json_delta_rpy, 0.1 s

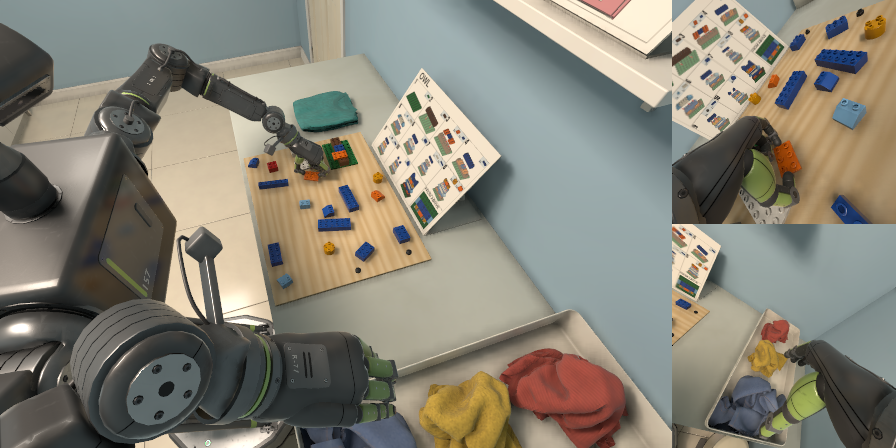R 370 -261 414, 0 0 -100, 100 0 0, 96, tips 15 -12 123, 21 106 124, 4 106 125, -13 107 122, -28 104 102. L 404 451 20, -1 -1 -100, -92 38 0, 26, tips 16 -18 107, 16 -75 108, 6 -44 68, -10 -40 60, -21 -40 54. Base. Camera 377 -349 820, 7 59 -80, 99 -16 -3

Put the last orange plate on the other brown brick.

{"left": {"position": {"x": 8.9, "y": 12.1, "z": 8.0}, "rotation": {"roll": 0.0, "pitch": 0.0, "yaw": 2.3}, "grip": 0.12, "middle": {"middle_x": 0.0, "middle_y": 0.0, "middle_z": -1.5}, "ring": {"ring_x": 0.1, "ring_y": -0.4, "ring_z": -1.3}}}
